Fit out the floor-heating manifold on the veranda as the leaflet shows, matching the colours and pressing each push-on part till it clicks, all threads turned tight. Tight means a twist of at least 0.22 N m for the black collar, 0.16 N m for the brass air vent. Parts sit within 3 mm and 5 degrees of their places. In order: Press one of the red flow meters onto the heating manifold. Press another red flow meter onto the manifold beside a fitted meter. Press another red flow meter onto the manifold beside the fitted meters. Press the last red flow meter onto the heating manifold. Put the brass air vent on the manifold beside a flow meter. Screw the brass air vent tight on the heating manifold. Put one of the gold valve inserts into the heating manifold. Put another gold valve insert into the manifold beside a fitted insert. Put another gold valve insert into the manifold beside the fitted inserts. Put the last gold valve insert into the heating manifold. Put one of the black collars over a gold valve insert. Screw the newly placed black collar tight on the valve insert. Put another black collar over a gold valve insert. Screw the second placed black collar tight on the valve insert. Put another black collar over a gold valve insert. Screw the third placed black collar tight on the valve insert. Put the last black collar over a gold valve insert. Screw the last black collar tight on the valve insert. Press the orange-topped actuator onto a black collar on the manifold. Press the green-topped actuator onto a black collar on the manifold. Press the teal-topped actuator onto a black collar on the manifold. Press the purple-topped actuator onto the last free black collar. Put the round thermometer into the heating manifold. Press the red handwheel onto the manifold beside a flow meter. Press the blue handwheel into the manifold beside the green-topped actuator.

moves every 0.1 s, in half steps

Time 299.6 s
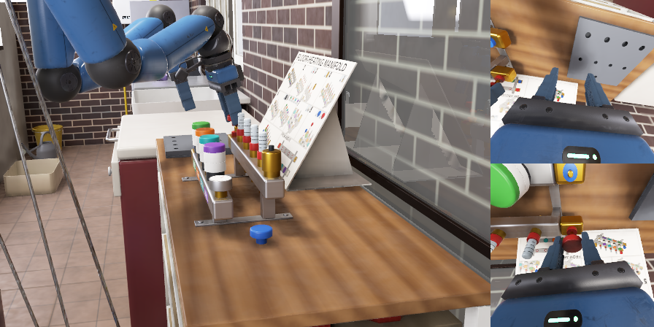C515 R493561580525597509466500594036e441519506 L462558622526597504482500598052e396533567

R500518500
R500516500
R500508500
hold
hold
R499508498
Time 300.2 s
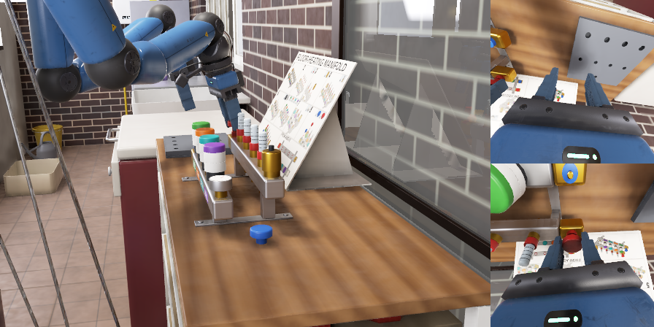C515 R493564580525596509466500594036e441519505 L462558622526597504482500598052e396533567

R499514498
R499520498
R499524498
R499524498
R499524498 L502502503
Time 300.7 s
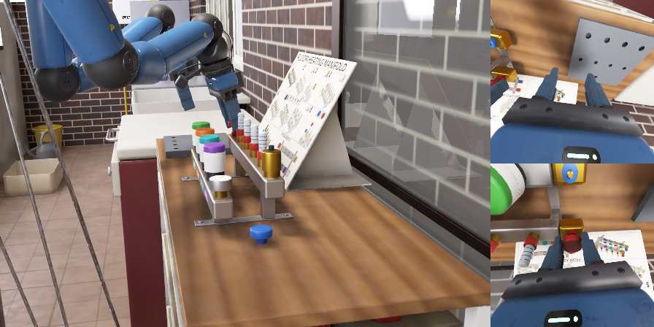C515 R493564580526596509466500594036e440519505 L462558622526597505482500598052e396533567

hold
hold
R499518498
R499510498
R499504498
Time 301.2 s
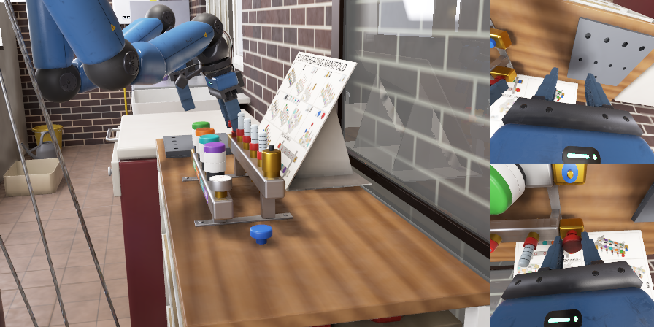C515 R493564580526596509466500594036e440519505 L462558622526597504482500598052e396533567

R499498498
R499496498
hold
hold
R497496500500500500516
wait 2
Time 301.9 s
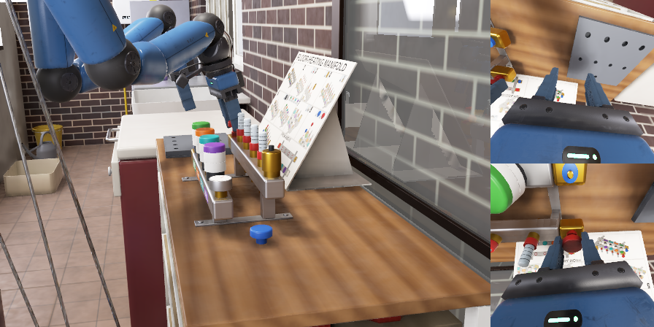C515 R493564580525596509466500594041e440519505 L462558622526597504482500598052e396533567

hold
hold
hold
hold
hold
R499476498500498500500
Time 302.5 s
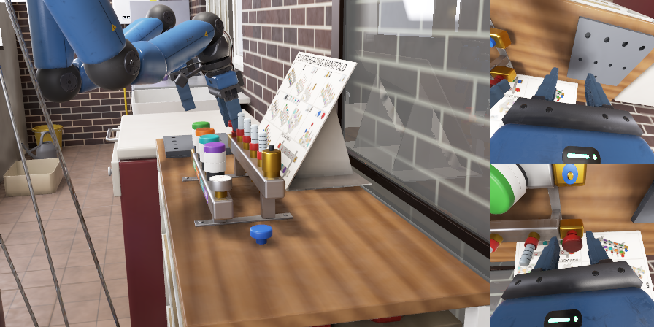C515 R493564580525596509466500594052e440519505 L462558622526597504482500598052e396533567

R495450496
R489438483500496503500
R488438469500492503500
R493450452500490500500
R501464439500490500500
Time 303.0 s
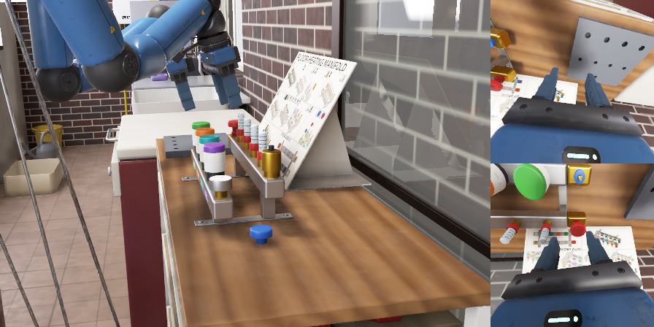C515 R491549574524597511460500592052e440521502 L462558622526597504482500598052e396533567

R510478419500486500500
R515490402499484498500
R519498394499484498500
R519500394500484500504
R519502394500484500500
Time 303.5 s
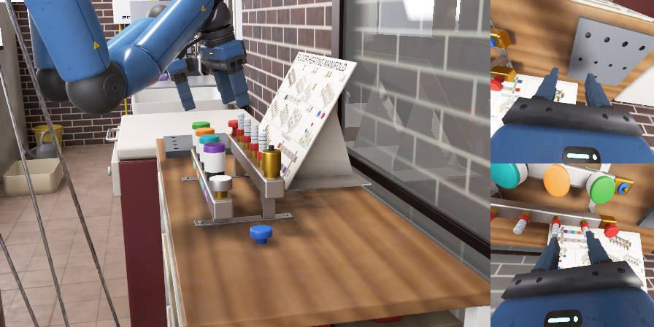C515 R495545548522596515448499585052e437528486 L462558622526597504482500598052e396533567

R516502394499484498500
R516502394499484498500
R516502394499484498500
R516504394500484500500
R515506395500486500500
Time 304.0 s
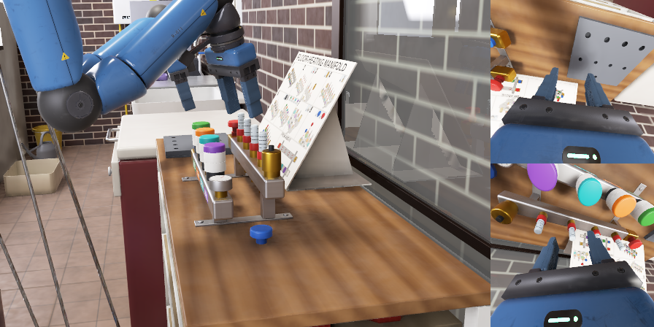C515 R499546518520596519435499576056e430531471 L462558622526597504482500598052e396533567

R513508393499486498500
R513510393499486498500
R514516401499486498500
R513524409497486500500
R511542420498486501500
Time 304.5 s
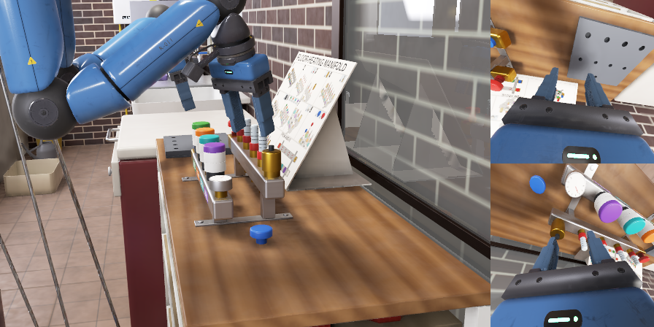C515 R503550491519596521425500566056e423532464 L462558622526597504482500598052e396533567

R509560430498486501500
R507576437497484500500
R505586441497482500500
R502586450497484502500
R502578460496486501500
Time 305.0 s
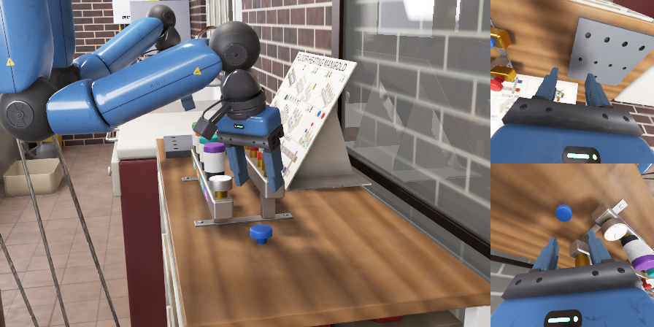C515 R504570474514596523416499554056e418533463 L462558622526597504482500598052e396533567

R502560473497492500500
R499540486499496498500
R499522496
R500510500
hold
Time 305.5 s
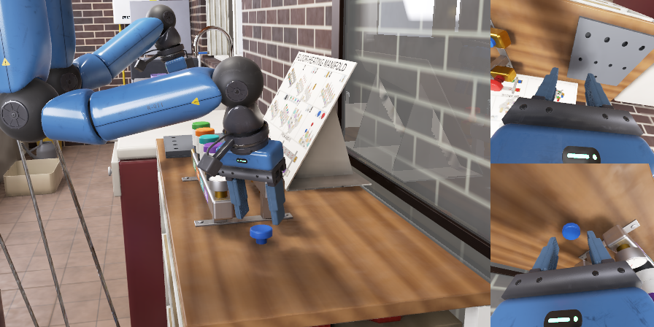C515 R504580470513596523413500550056e417533463 L462558622526597504482500598052e396533567

hold
hold
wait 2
R499516498
R500530497
R500532497
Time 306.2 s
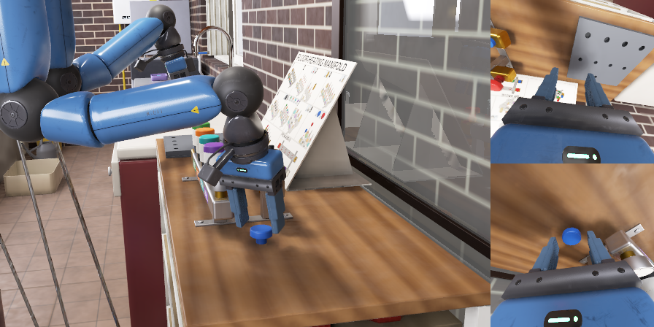C515 R504585470513597522413500550056e417533463 L462558622526597504482500598052e396533567

R502528499500500500460
R500520500501500502460
R500512500500500500460
hold
hold
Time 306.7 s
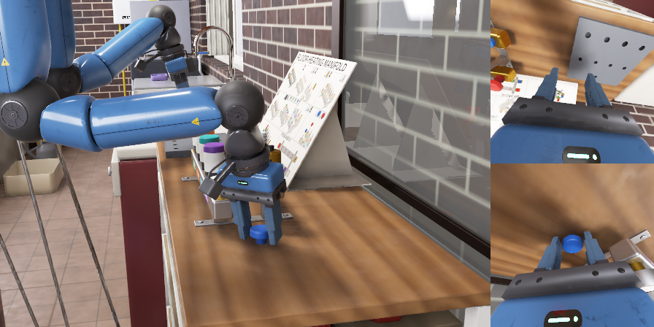C515 R504589469513597523413500550038e417533463 L462558622526597504482500598052e396533567

R500500500500500500460
R500500500500500500490
R500500500500500500490
R500500500500500500490
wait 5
R498474501
R496448505
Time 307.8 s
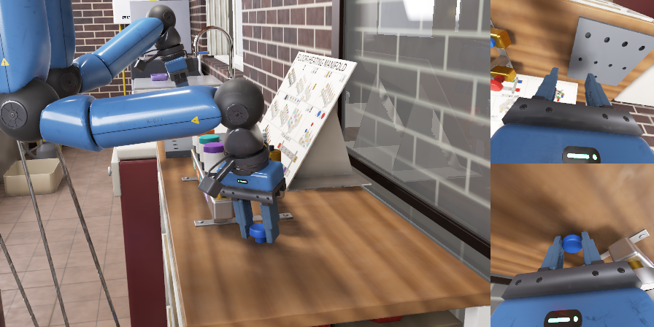C515 R504587470513597523413500550036e417533463 L462558622526597504482500598052e396533567

R489424516500498500500
R481408525503496500500
R477408533503496500500
R473414541503496500500
R469426555503494500500
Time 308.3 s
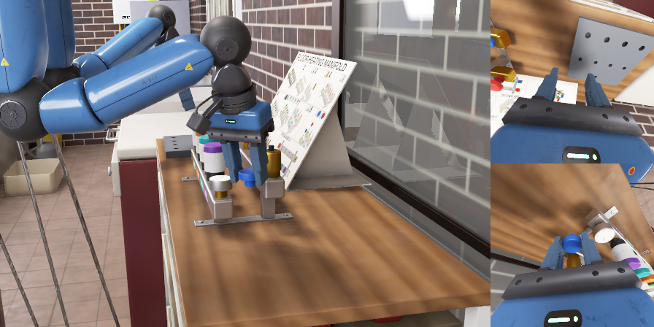C515 R499564477513596524412500547036e416533463 L462558622526597504482500598052e396533567

R465436565504494499500
R469446580504494499500
R473456592504492499500
R476470600503492500500
R477482604503492500500
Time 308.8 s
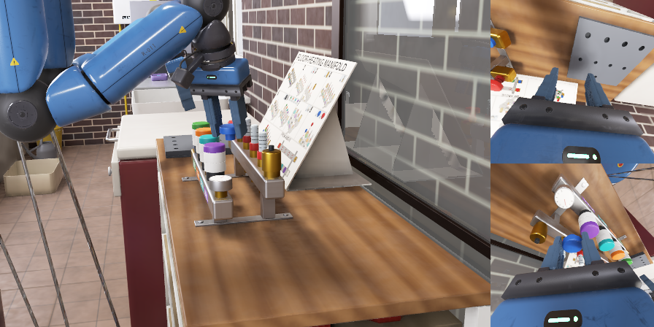C515 R491550499513596526409500542036e417533463 L462558622526597505482500598052e396533567

R477490607503490500500
R475496605501490502500
R475498605500490500500
R475500605500490500500
R474500606501490502500
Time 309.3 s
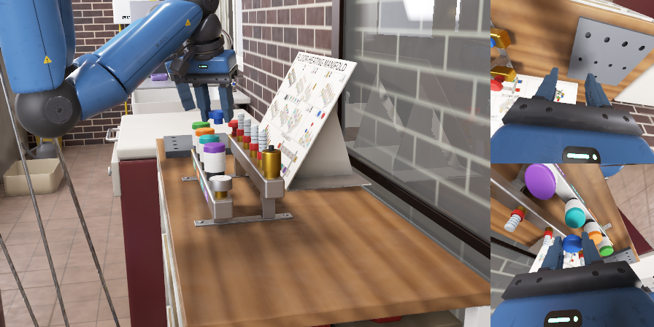C515 R485549527510596527406501534036e424532468 L462558622526597505482500598052e396533567

R475498608501490502500
R475498608500490500500
R475500605500490500500
R475504601501490502500
R475508595498492501500
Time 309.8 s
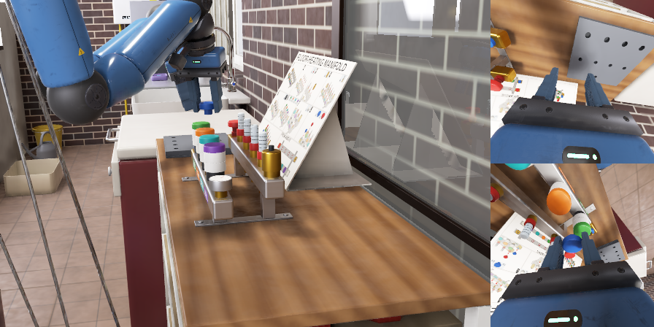C515 R479549553508596527403500526036e432529482 L462558622526597505482500598052e396533567

R475522582498492501500
R474536568500492500500
R475552555500492500500
R477558546498494501500
R485552529498496501500
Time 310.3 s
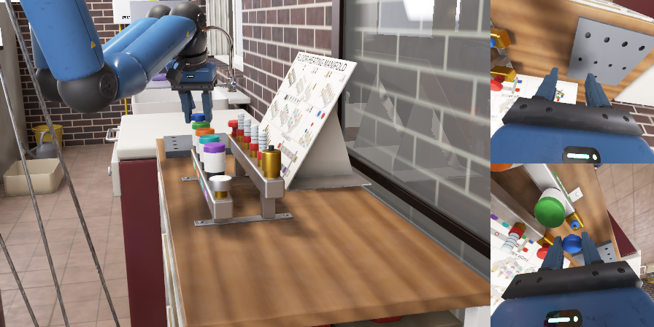C515 R472558573505596526402500519036e433527491 L462558622526597504482500598052e396533567

R492538516
R496520505500498500500
R500510500
hold
hold
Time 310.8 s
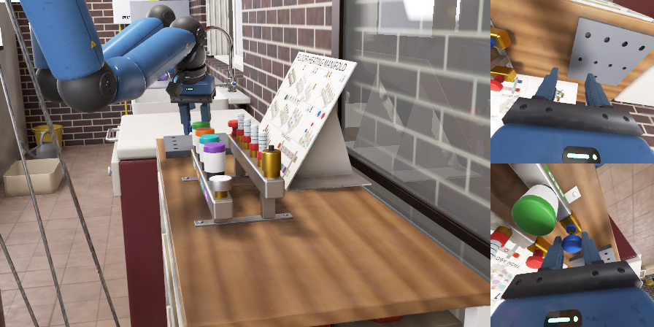C515 R471566576504597525401500517036e432527492 L462558622526597504482500598052e396533567

hold
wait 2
R500508500
R500514500
R500518497
R500518497
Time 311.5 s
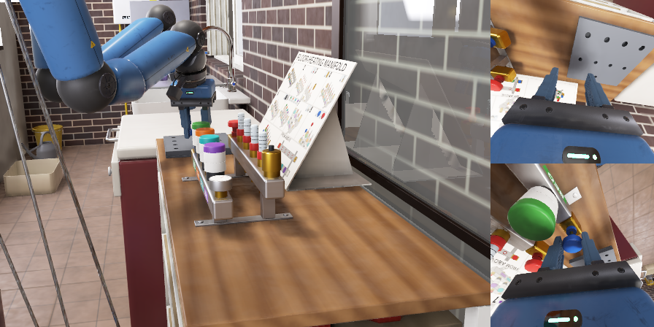C515 R471568576504597525401500517036e432527491 L462558622526597504482500598052e396533567

R500518500
R500516500
R500508500502500499500
hold
hold
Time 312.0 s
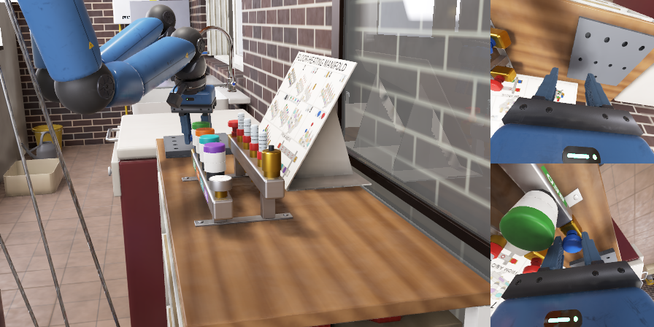C515 R471571576505596526401500517036e432527490 L462558622526597504482500598052e396533567

R499508498
R499514498
R499520498
R499526498
hold
R499526498
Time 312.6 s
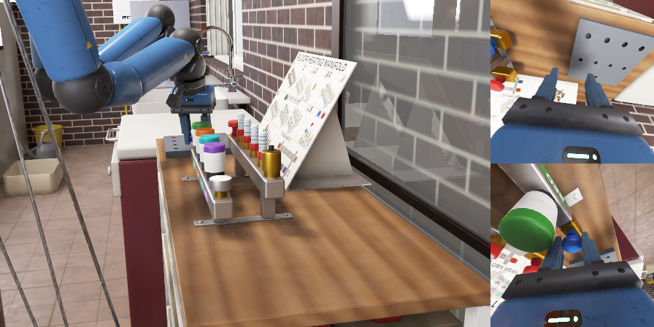C515 R471571576505596528401501517036e432527490 L461558622526596505482500598052e396533567

hold
hold
R499530498
R499532498
hold
hold
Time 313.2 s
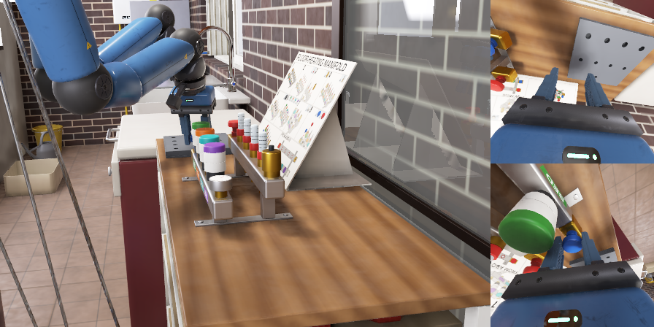C515 R471571576505596528401501517036e432527490 L461558622526596505482500598052e396533567

R499522498
R499514498
R499506498
R499498498
hold
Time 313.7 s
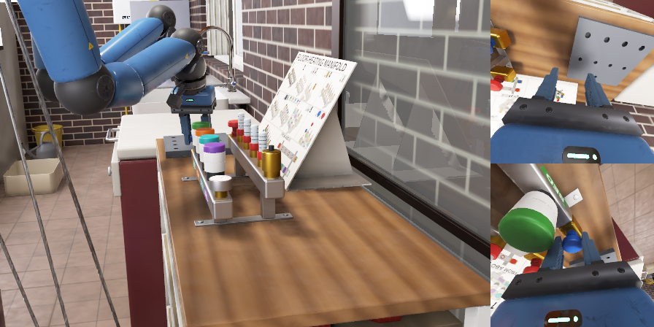C515 R471571576505596526401500517036e432528490 L462558623526597504482500598052e396533567

hold
hold
R500496500
R499496498498500501516
hold
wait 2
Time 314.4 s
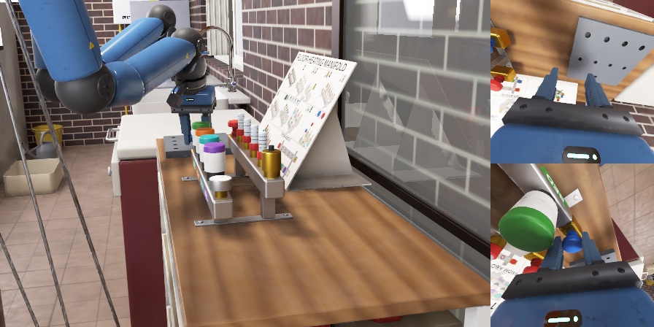C515 R471571576505597526401500517045e432527490 L462558623526597504482500598052e396533567

hold
hold
R500498500
R502478499
R502454493500502500500
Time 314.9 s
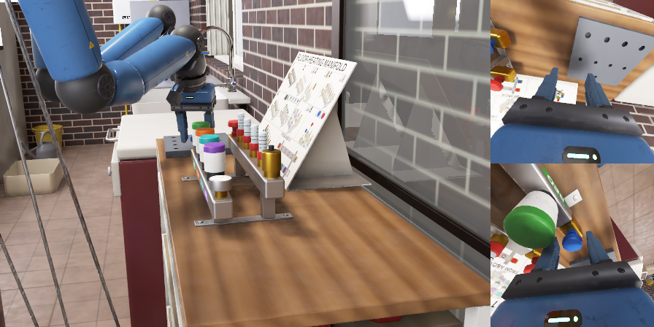C515 R471569575504597526401500517052e432527491 L462558622526597504482500598052e396533567

R511436479500508500500
R521432461502514499500
R521442448502518499500
R516456439500520500500
R508470423498524501500
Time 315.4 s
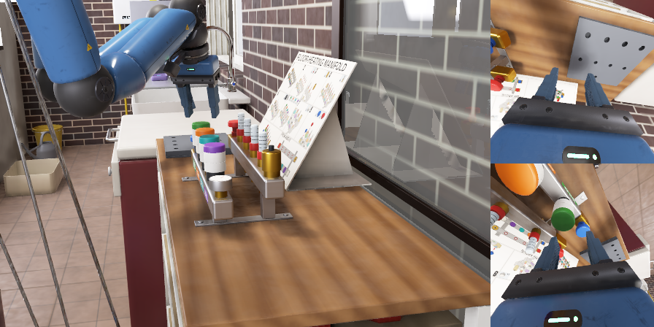C515 R475553564508596526405500530052e432528487 L462558622526597504482500598052e396533567

R499482407498530501500
R493490397500532500500
R494496391500532500500
R495500390498532501500
R498502390497532500500
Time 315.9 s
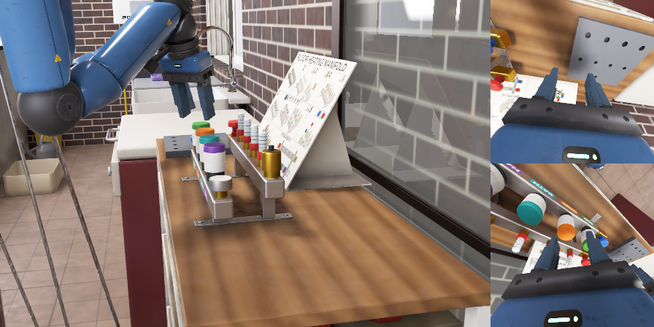C515 R474550536515596522417499556052e422532469 L462558622526597504482500598052e396533567

R499502392497534500500
R501502390498534501500
R503504389498534501500
R503506389498534501500
R505506389497534500500
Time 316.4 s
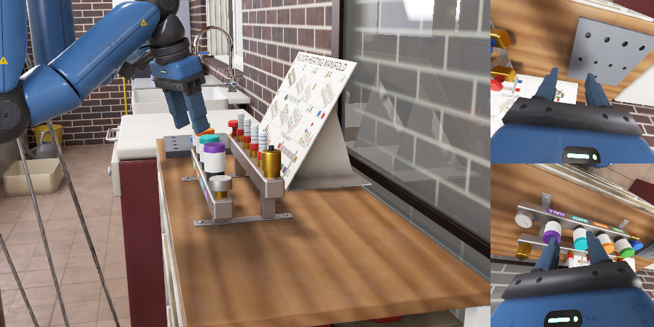C515 R474550506520597516439499579052e406532455 L462558622526597504482500598052e396533567

R508506390497534500500
R508506390498534501500
R508506390498534501500
R507504391497532500500
R503502396499530498500
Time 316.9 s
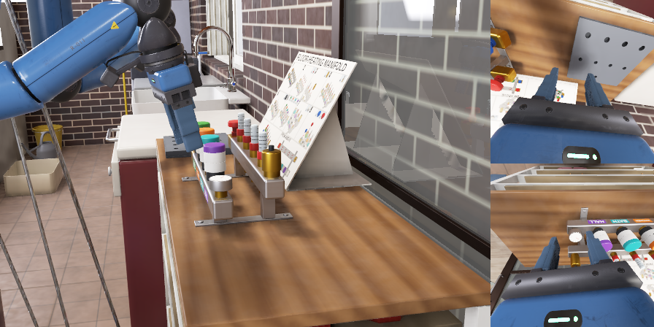C515 R476552476523597509467499594052e391529458 L462558622526597504482500598052e396533567

R499496414499526498500
R495492438499520498500
R497494467499512498500
R500500487
hold
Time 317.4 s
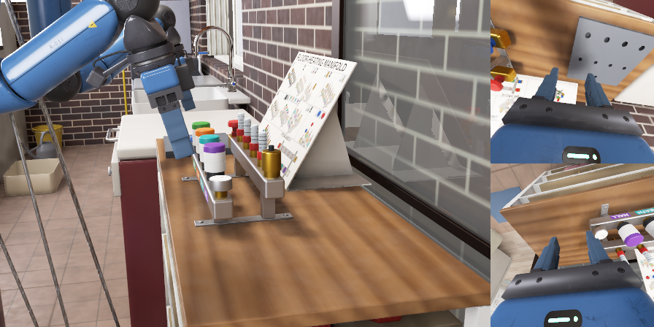C515 R475550462525597505482499598052e388528466 L462558622526597504482500598052e396533567

hold
hold
hold
hold
hold
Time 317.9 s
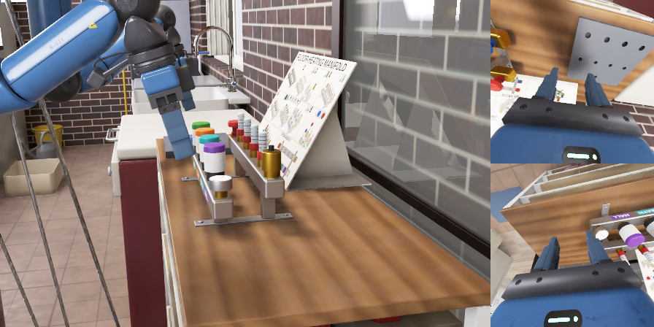C515 R475551462525597505482500598052e388528466 L462558622526597504482500598052e396533567

hold
hold
hold
hold
hold
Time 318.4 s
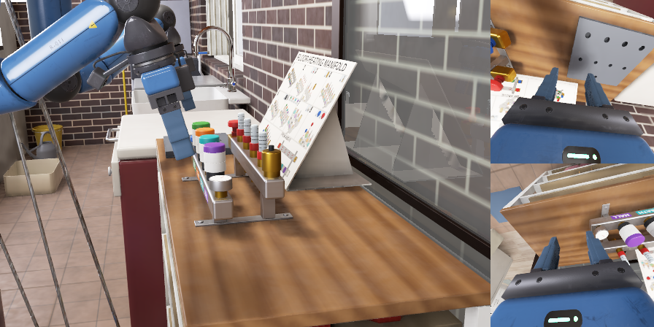C515 R475551462525597505482500598052e388528466 L462558622526597504482500598052e396533567

done
